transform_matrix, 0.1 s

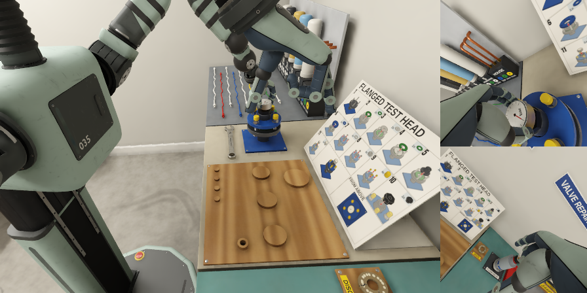R 508 -105 427, -1 0 -100, 100 1 -1, 61, tips 13 -11 103, 13 89 104, 5 37 62, -9 34 56. L 501 437 162, -2 -1 -100, -67 -74 2, 42, tips 14 -13 105, 21 -67 105, 5 -67 105, -8 -33 50. Base. Camera 464 -390 573, -14 79 -59, 99 13 -6
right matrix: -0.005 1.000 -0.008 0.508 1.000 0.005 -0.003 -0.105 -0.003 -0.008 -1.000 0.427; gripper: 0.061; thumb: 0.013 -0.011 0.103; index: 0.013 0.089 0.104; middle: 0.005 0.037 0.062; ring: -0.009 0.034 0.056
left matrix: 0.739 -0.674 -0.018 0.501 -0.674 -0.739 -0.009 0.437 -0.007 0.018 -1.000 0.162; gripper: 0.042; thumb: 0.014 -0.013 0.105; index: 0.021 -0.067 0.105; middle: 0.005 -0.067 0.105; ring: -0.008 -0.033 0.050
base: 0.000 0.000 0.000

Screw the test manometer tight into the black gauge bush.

right index: 0.013 0.088 0.104; ring: -0.008 0.034 0.056
left matrix: 0.353 -0.936 -0.014 0.500 -0.936 -0.353 -0.009 0.437 0.004 0.016 -1.000 0.162; gripper: 0.027; thumb: 0.015 -0.046 0.094; index: 0.019 -0.051 0.102; middle: 0.005 -0.050 0.100; ring: -0.008 -0.033 0.049
